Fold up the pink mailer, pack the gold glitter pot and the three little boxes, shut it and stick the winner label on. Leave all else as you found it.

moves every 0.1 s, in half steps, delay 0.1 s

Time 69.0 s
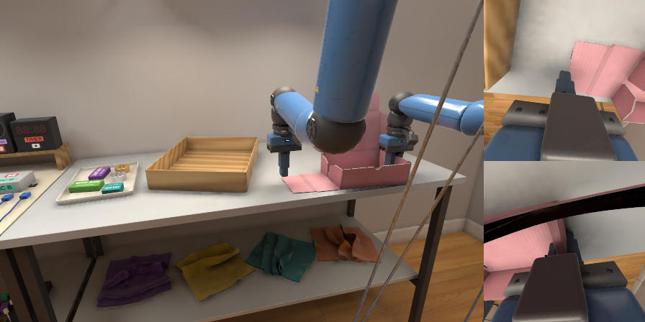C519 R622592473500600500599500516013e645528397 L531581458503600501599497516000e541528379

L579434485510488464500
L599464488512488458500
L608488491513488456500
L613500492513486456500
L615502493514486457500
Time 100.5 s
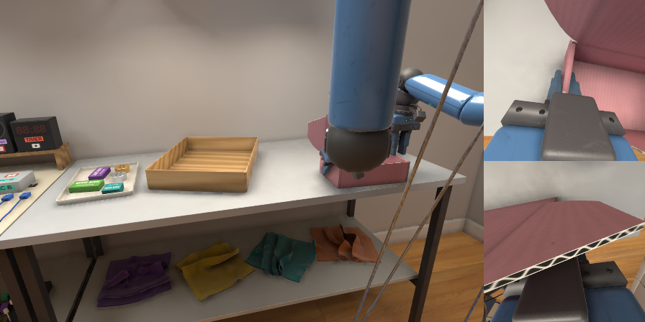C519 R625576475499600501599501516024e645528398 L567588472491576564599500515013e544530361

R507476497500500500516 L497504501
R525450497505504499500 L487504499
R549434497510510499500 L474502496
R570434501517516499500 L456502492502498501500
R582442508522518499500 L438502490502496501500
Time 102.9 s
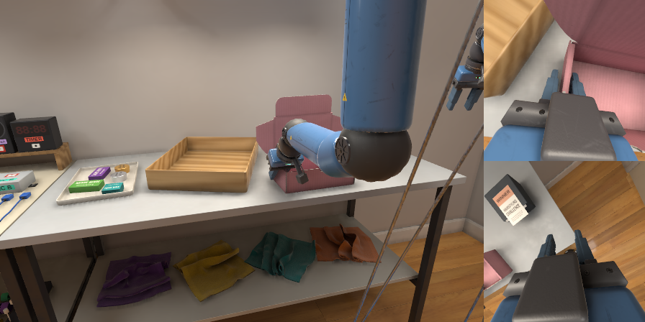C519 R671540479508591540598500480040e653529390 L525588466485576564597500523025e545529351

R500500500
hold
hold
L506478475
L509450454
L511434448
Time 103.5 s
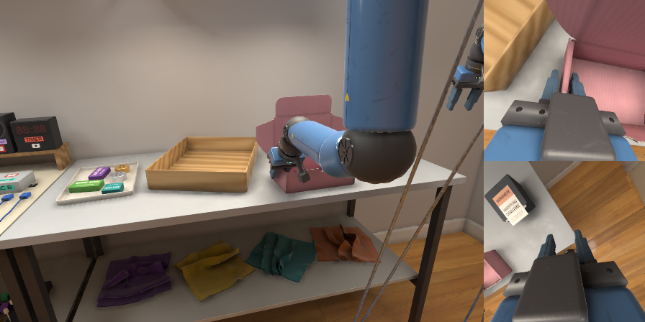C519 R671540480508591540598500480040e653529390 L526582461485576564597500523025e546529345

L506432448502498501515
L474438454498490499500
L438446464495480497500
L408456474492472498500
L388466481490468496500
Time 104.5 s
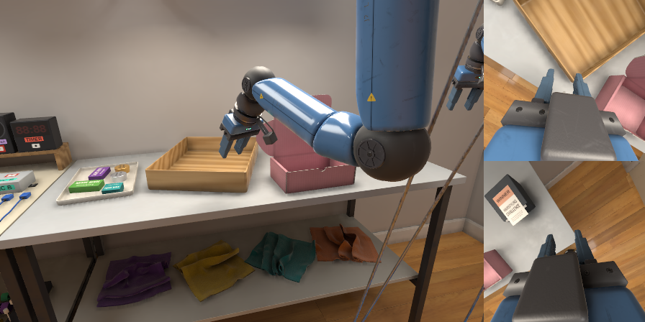C519 R671540479508591540598500480040e653529390 L486558441466583544579500562040e551529350

L399462431491466495500
L405462425493466493500
L410462417493468493500
L419460410493468493500
L426460406495468492500
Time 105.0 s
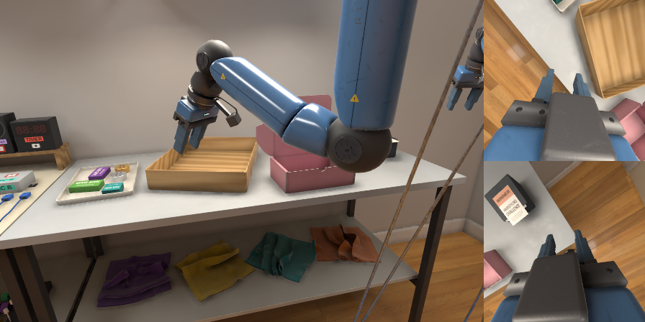C519 R671540479508591540598500480040e653529390 L461548420461588527556499583040e544530361

L434464408495472492500
L442468418494476494500
L462478444496482495500
L480488471497490498500
L490494489
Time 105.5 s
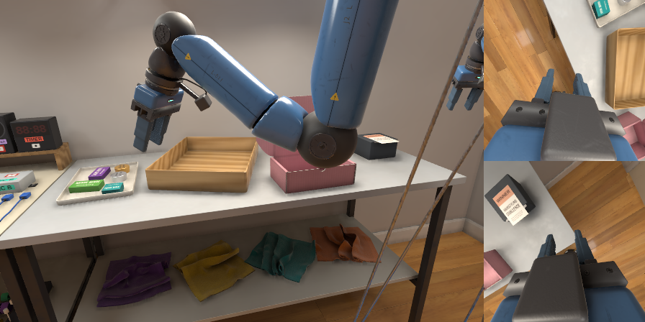C519 R671540479508591540598500480040e653529390 L447539399461591516537500593040e532529366

L498498496
hold
L500500500
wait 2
L501498498
L500498496
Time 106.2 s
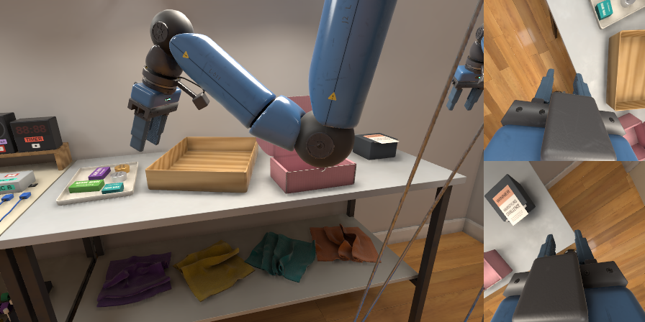C519 R671540479508591540598500480040e653529390 L446539399461591515536500593040e532529366

hold
hold
hold
B502504499
L500498500 B506513494
L497500501 B511524488
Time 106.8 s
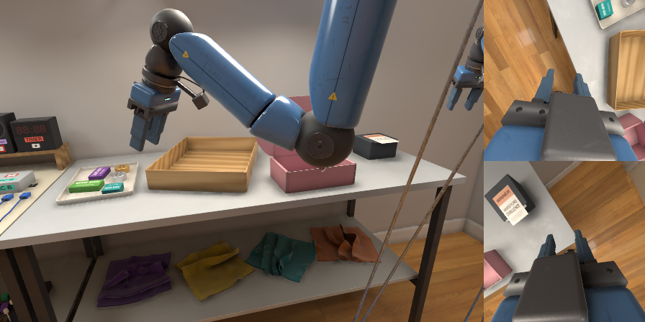C519 R671540479508591540598500480040e652529390 L446539399461591515537500593040e531529366

B516536482
B521545478
B524551475
B526554473
B526555472
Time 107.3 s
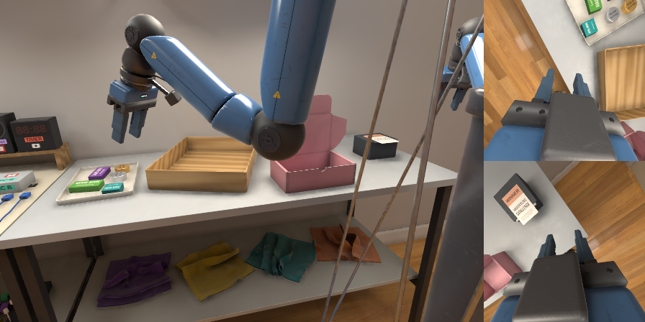C519 R658540481511591539596500473040e633529393 L428539416462591518543500590040e511529378

B525553473
B522547475
B519540479
B514531484
B509520490
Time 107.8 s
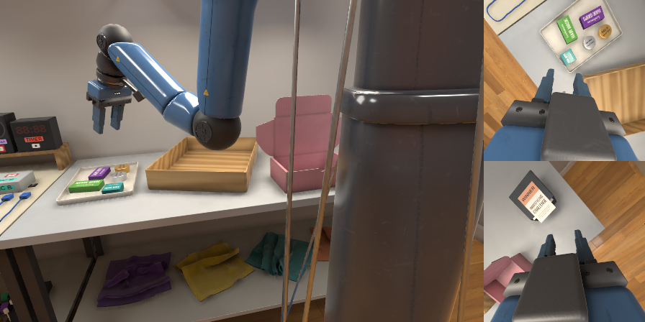C519 R640540485515591538593499463040e605529400 L404539445464591522552500585040e482529398

R506500496 B504508496
hold
hold
hold
hold
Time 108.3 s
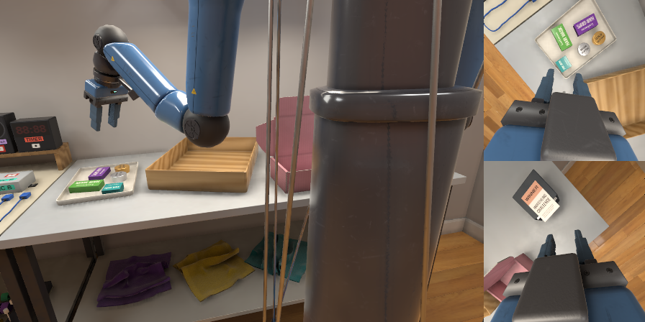C519 R639540484515591538593500462040e604529400 L403538447464591522553500585040e480529399

hold
hold
hold
hold
hold
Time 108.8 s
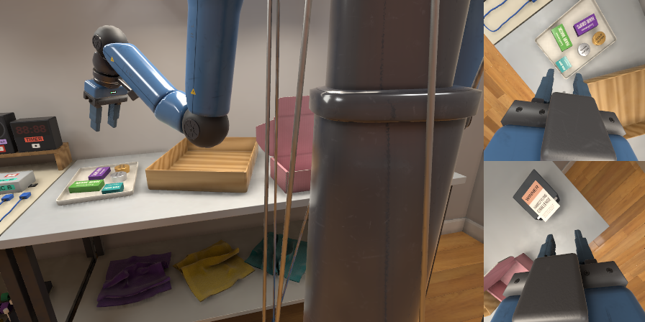C519 R638540485516591538593500462040e603529400 L402539448464591522553500585040e480529400

L474542512500476496528
L447584523499452491500
L438598528497444490500
L440598529497444490500
L440594529497444490500
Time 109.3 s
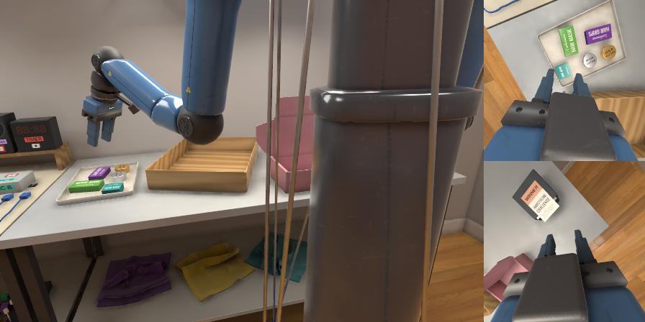C519 R638540485516591538593500462040e603529400 L393553451465593511527499596040e475528403

L438588528499448491500
L433576530500466496500
L434558529500486500500
L452536520
L474518512
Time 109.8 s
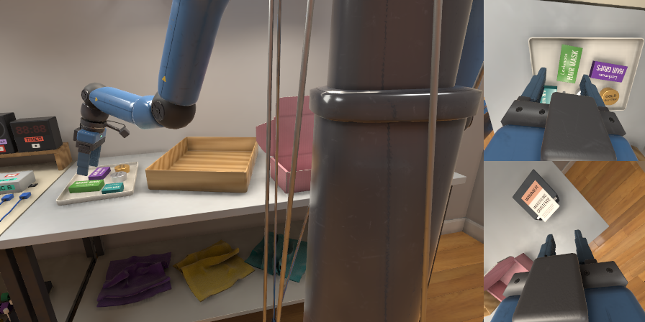C519 R638540485516591538593500462040e603529400 L374577460469595497490500600068e457520416

hold
L498500499
hold
hold
L500526500500498500500
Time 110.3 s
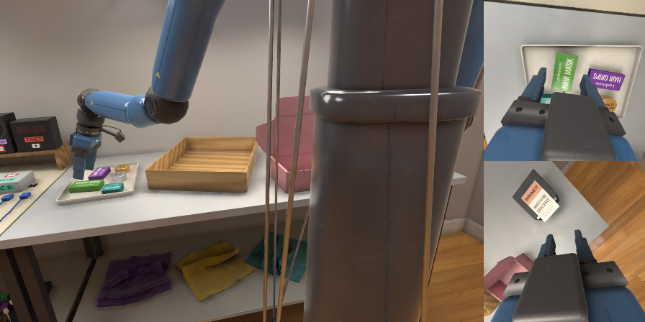C519 R638540485516591538593500462040e603529400 L372579461469595497490500600068e456519417

L500550500
L500552500
L500542500
L502524501
L502508501
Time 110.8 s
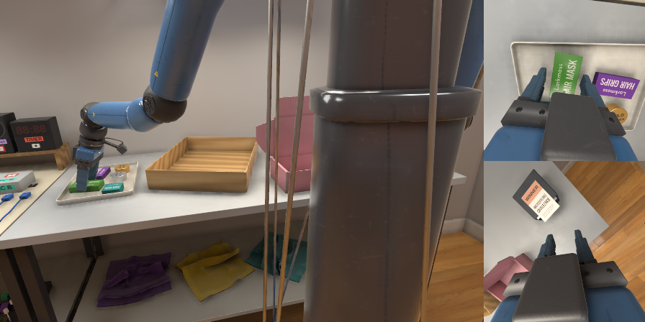C519 R638540485516591538593500462040e603529400 L372590461469595496489500599068e455519418

L500500500
L501498498501500498496
hold
L500500500500500500500
hold
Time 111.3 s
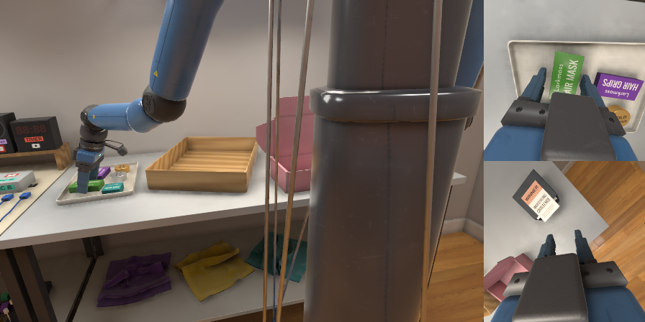C519 R638540485516591538593500462040e603529400 L372590461470595497489500599068e455519418

L500500500500500500496
hold
L500498500500500500496
hold
L500500500500500500496
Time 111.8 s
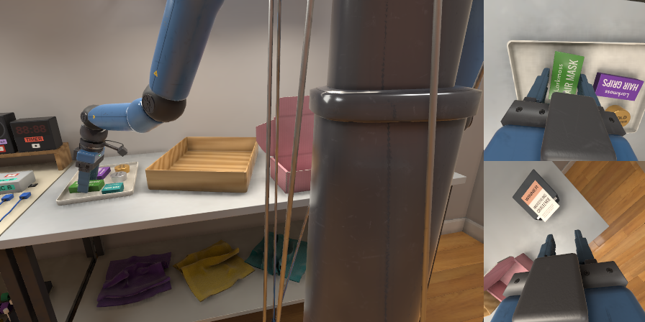C519 R638540485516591538593500462040e603529400 L372590461469595497489500599056e454518418

hold
L500500500500500500496
hold
L500498500500500500496
hold
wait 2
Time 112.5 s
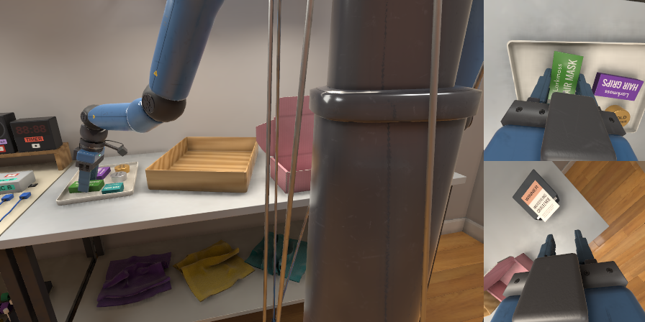C519 R638540485516591538593500462040e603529400 L372590461469595497489500599049e454518418

L504462500
L513426499500502500500
L544418497500510500500
L575426494498520499500
L597444492499538497500
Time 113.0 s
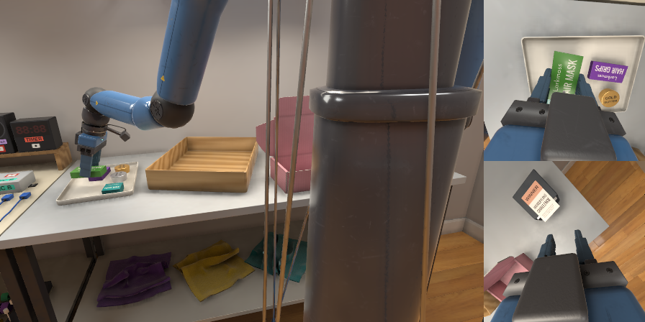C519 R638540485516591538593500462040e603529400 L379576461469595499495500600049e460521415

L610462492498556495500
L613476495498566495500
L613484500498568495500
L614488511497568497500
L610490524497570497500
